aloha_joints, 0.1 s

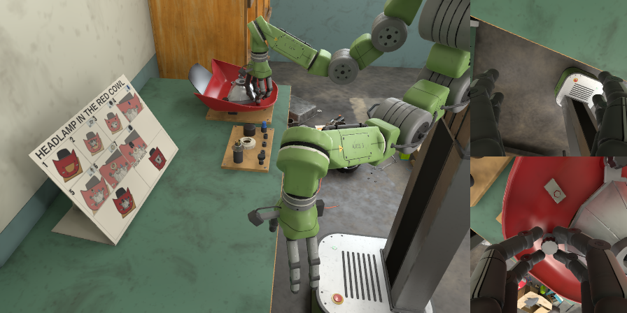R joints 8 12 18 86 115 153 147, 519 -256 59, 1 0 -100, 77 -64 0, 12, tips 19 -14 146, 18 14 146, -18 14 147, -18 -13 146. L joints 48 -17 82 46 56 -142 119, 362 506 125, 0 0 -100, 36 -93 0, 126, tips 18 74 147, 18 -74 147, -18 -74 147, -18 74 147. Torso joints 783. Base. Camera 387 979 730, 14 -78 -61, -99 -17 -2
[0.835, -0.303, 1.428, 0.798, 0.971, -2.480, 2.070, 1.00, 0.018, 0.074, 0.147, 0.018, -0.074, 0.147, -0.018, -0.074, 0.147, -0.018, 0.074, 0.147, 0.135, 0.203, 0.313, 1.496, 2.015, 2.677, 2.567, 0.10, 0.019, -0.014, 0.146, 0.018, 0.014, 0.146, -0.018, 0.014, 0.147, -0.018, -0.013, 0.146, 0.783, 0.000, 0.000, 0.000]

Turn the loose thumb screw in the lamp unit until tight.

[0.835, -0.305, 1.429, 0.799, 0.972, -2.481, 2.070, 1.00, 0.018, 0.074, 0.147, 0.018, -0.074, 0.147, -0.018, -0.074, 0.147, -0.018, 0.074, 0.147, 0.135, 0.202, 0.313, 1.496, 2.016, 2.677, 2.564, 0.12, 0.019, -0.015, 0.146, 0.018, 0.015, 0.147, -0.018, 0.017, 0.147, -0.018, -0.014, 0.147, 0.783, 0.000, 0.000, 0.000]
